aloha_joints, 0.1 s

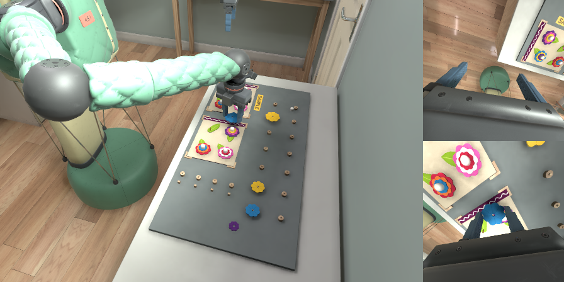R joints 104 48 -114 108 -86 74 -9, 751 -236 61, 1 1 -100, 92 -40 1, 48. L joints 94 49 -84 118 -84 96 -110, 668 177 208, 0 0 -100, 0 -100 0, 110. Torso joints 580. Camera 838 -1006 739, -14 68 -72, 98 21 0
[1.641, 0.862, -1.465, 2.068, -1.463, 1.684, -1.927, 1.00, 1.813, 0.840, -1.989, 1.888, -1.501, 1.284, -0.151, 0.44, 0.580]

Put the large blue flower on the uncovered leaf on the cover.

[1.640, 0.862, -1.466, 2.067, -1.464, 1.684, -1.927, 1.00, 1.839, 0.933, -2.018, 1.967, -1.515, 1.291, -0.148, 0.43, 0.581]
